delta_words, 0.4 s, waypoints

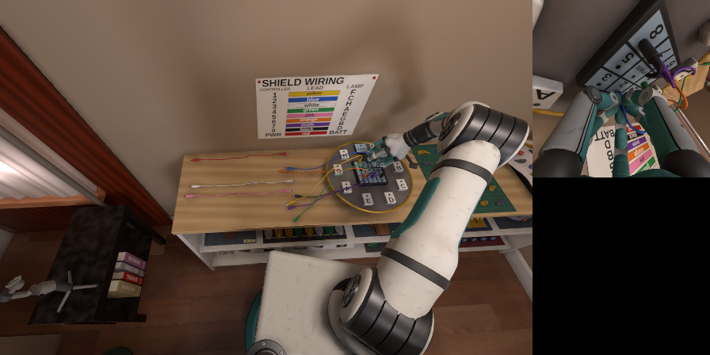R 426 766 573, -57 82 6, -81 -58 8, 6, tips 0 -11 143, 10 -4 143, 7 8 143, -7 8 143, -10 -3 143. Base. Camera 865, 0 85 53, 100 0 0

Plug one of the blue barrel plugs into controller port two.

R left 1 down 12 tipaway 0 open 5t500518488i475509478m483479479r517479479l526508479 B500500500
